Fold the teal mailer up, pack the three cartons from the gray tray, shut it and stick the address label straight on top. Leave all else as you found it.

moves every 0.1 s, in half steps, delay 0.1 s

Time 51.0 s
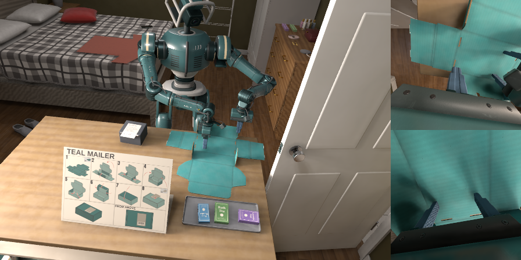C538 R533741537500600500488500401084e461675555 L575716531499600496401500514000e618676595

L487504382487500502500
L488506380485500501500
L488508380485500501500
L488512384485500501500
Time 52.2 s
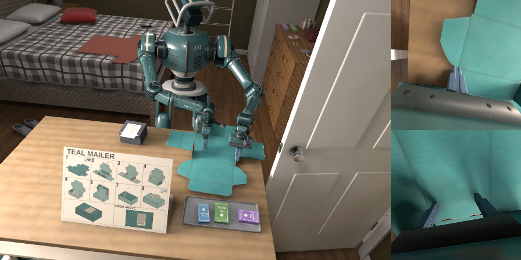C538 R533741537501600500488500401084e461675555 L570729492497597477401500514000e597680575

L507488534497500501500
L507488536499500502500
L509488543499500502500
L509492549497500501500
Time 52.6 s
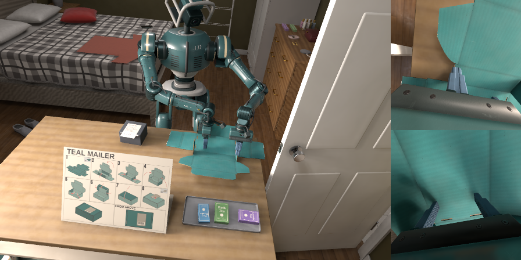C538 R533741537501600500489500401084e461675555 L570724498496596472401500514000e604680580

L509500556496500501500
L509506560496498501500
R496536501 L509514562497498501500
L510522558497500501500
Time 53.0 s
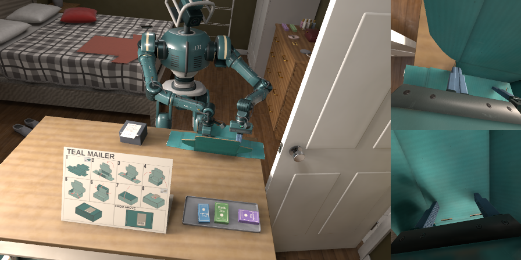C538 R533741537501600500489500401084e461675555 L571721508496594465401500514000e612681589

L506530544497502501500
L504534531
L502536518
L502536507
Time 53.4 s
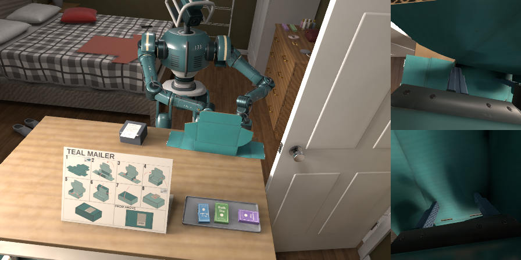C538 R533741537501600500489500401084e461675555 L572723517495592462401501514000e618680599

hold
hold
hold
R496520501e498500499
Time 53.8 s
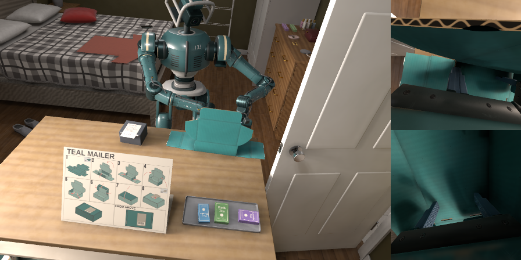C538 R533741537501600500489500401084e461675555 L572723518495593462401501514000e618680599

R496502501 L499530496
R496466501 L499530496502500501500
R497426501
R497400501498502499500
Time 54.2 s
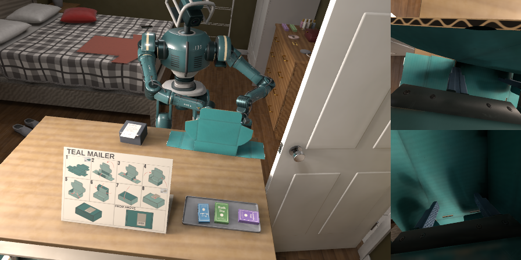C538 R532734538500600500488500401084e459671554 L572723518495593463401501514000e618680599

R494404513
R480422535497500501500e470458483
R465444560493500502500
R456464574491500503500
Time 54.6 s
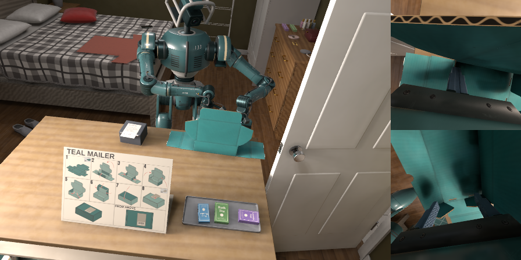C538 R529718543500600497488497401084e455664551 L572723518495593463401501514000e618680599

R458478574493500502500
R468488559495500503500
R477494537
R489500515
